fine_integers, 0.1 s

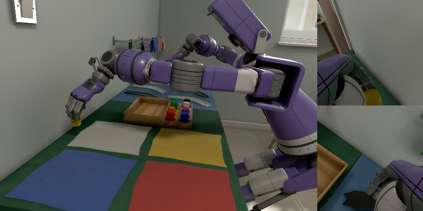R 513 -241 163, 0 0 -100, 100 9 0, 41, tips 15 19 124, 21 75 125, 4 74 126, -13 76 122. L 743 362 100, 36 -6 -93, -17 -99 0, 27, tips 16 -26 124, 21 -68 125, 4 -68 125, -12 -62 122. Base. Camera 288 1063 385, 21 -93 -29, -97 -23 6
51290,-24128,16264,21175,23169,23,4065,1476,1885,12425,2090,7454,12547,421,7447,12559,-1252,7587,12200,74291,36216,10025,30501,-2581,5721,2722,1576,-2574,12427,2101,-6775,12531,374,-6816,12534,-1233,-6219,12200,0,0,0

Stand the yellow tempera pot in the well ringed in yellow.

51280,-24111,16280,21171,23161,18,4101,1492,1845,12425,2086,7440,12544,424,7450,12557,-1249,7529,12196,71973,34138,12097,29956,-4836,5649,1247,1720,-3970,12026,2033,-5917,12330,396,-6425,12423,-1235,-6212,12202,0,0,0
